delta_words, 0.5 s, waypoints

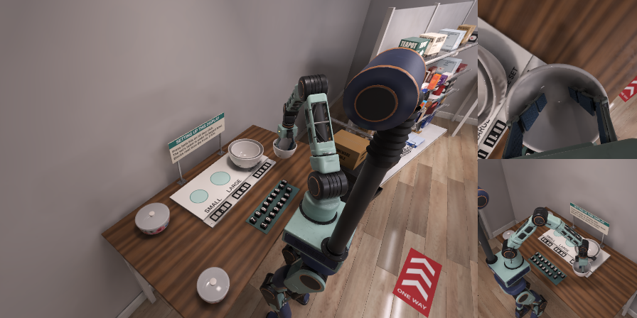R 277 812 1097, 0 100 -1, 97 0 24, 81. Base. Camera 944, 0 62 78, 100 -1 0

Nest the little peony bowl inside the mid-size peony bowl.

R left 99 up 65 away 13 tipaway 0 open 13 B500500500
